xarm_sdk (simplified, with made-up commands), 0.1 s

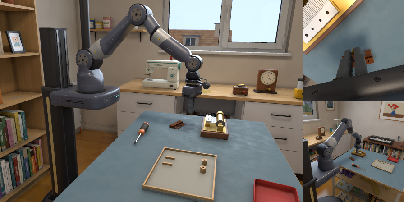R 620 -16 99, 0 1 -100, -33 -94 -1, 8. Base. Camera 779 -1085 422, -31 92 -26, 95 32 2
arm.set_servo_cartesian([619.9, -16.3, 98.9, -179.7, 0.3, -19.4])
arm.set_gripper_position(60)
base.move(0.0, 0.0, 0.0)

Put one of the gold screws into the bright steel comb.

arm.set_servo_cartesian([666.2, -19.0, 108.9, -179.5, -0.1, -16.4])
arm.set_gripper_position(2)
base.move(0.0, 0.1, 0.0)
